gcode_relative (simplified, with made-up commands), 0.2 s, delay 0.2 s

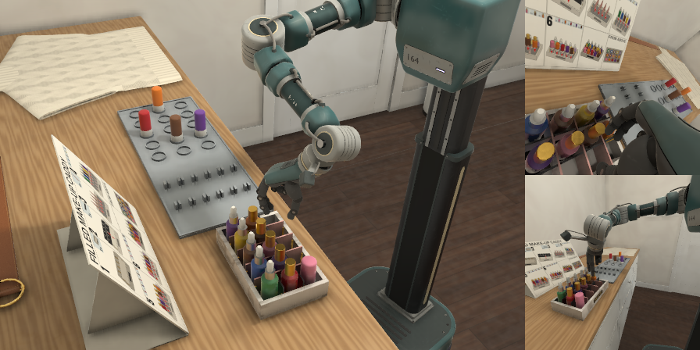R 522 -7 139, 1 1 -100, 42 -91 0, 37, tips 15 21 124, 24 73 126, 6 73 126, -10 41 66, -22 39 60. Base. Camera 1141 661 913, -52 -61 -60, -77 64 2

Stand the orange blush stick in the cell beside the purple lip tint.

G91 G1 X-7.5 Y-47.0 Z0.1
